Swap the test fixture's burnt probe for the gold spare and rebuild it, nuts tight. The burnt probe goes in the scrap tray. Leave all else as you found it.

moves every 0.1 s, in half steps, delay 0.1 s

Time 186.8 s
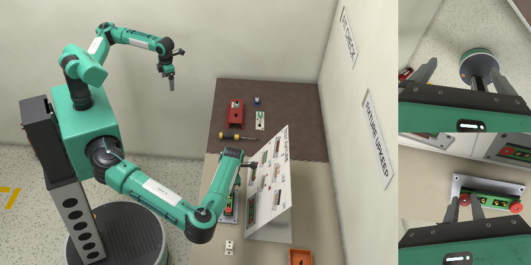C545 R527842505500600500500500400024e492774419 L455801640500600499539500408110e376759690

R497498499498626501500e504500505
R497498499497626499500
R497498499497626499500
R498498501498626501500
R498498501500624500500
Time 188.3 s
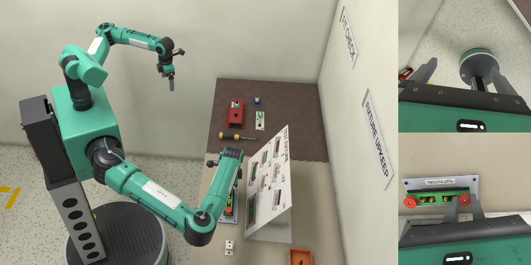C545 R527842505500600501523499597024e492778419 L455801640500600499539500408110e377759690

R500498500498626501500
R500498500497626499500e503504507
R500498500497624499500
R500498500498594501500
R500498500500546500500
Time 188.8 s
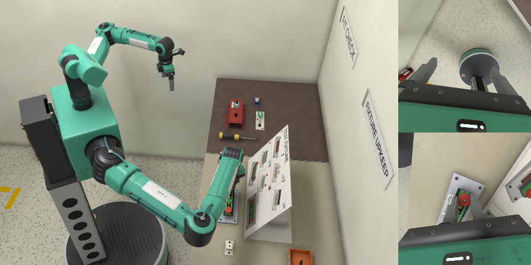C545 R527843505500600500596500529024e492780419 L455801640500600499539500408110e377759690

hold
hold
R500498500500498500511
hold
hold
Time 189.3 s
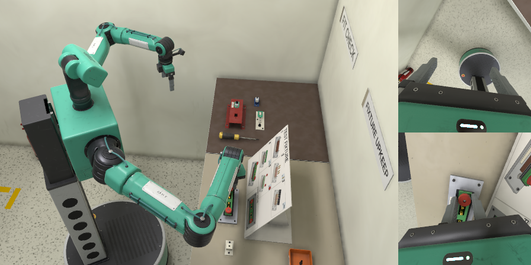C545 R527842505500600500597500524035e492780419 L455801640500600499539500408110e377759690

R497500499500500500500
hold
R497498499500470500500
R497498499500424500500
R497498499500394500500e504494503
R497498499502384499500
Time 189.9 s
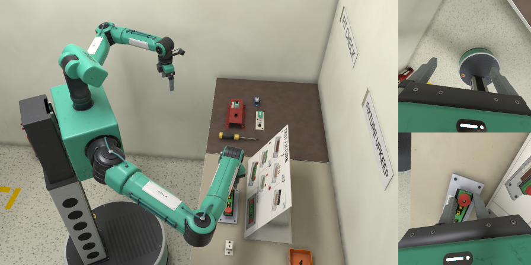C545 R527843505500600500584500555035e492779419 L455801640500600499539500408110e376759690

R497498499503382501500
R497498499501380502500e504492503
R499498498500380500500
R499498498502380499500
R496500497502382499500
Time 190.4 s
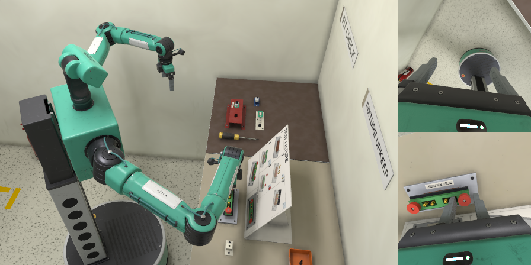C545 R527842505500600500492500600035e492778419 L455801640500600499539499408110e377759690

R497498499502382499500e504490503
R497498499500382500500
R500498500501382502500
R499498498501382502500
R499498498502382499500
